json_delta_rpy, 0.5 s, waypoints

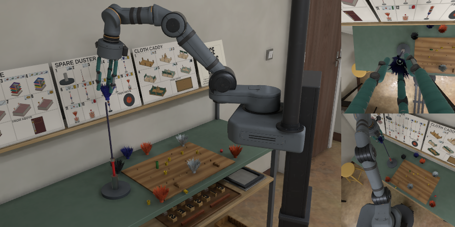R 684 150 519, 24 1 -97, 31 -95 7, 45. Base. Camera -136 1270 888, 40 -85 -35, -91 -41 -4

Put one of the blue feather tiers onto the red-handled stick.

{"arm": {"position": {"x": 10.9, "y": -2.7, "z": -1.1}, "rotation": {"roll": -0.2, "pitch": -0.9, "yaw": 0.0}, "grip": 0.30}, "base": {"forward": 0.1, "left": 0.0, "turn_left": 0.0}}
